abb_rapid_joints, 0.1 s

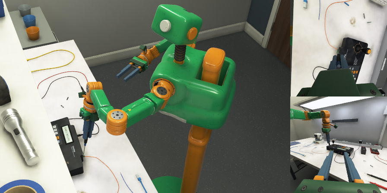R joints 29 78 -64 128 2 22 -122, 316 -40 187, 32 94 -10, 94 -33 -9, 35. L joints 105 71 -103 120 -98 96 18, 329 304 133, 7 24 -97, 48 84 25, 12. Torso joints 780. Camera -226 1249 1353, 23 -70 -68, -94 -35 4
T_ROB_R: MoveAbsJ [29.1,77.6,-63.6,127.8,2.3,22.2,-121.8], vmax, fine, tool0;
T_ROB_R: g_MoveTo 34.8;
T_ROB_L: MoveAbsJ [105.1,71.3,-103.1,119.6,-97.9,96.3,17.9], vmax, fine, tool0;
T_ROB_L: g_MoveTo 11.8;
Set_torso [780.5];

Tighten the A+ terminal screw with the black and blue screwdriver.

T_ROB_R: MoveAbsJ [29.1,77.7,-63.6,127.9,2.4,22.2,-121.8], vmax, fine, tool0;
T_ROB_L: MoveAbsJ [103.4,71.1,-101.2,119.3,-97.4,96.5,43.7], vmax, fine, tool0;
T_ROB_L: g_MoveTo 0.0;
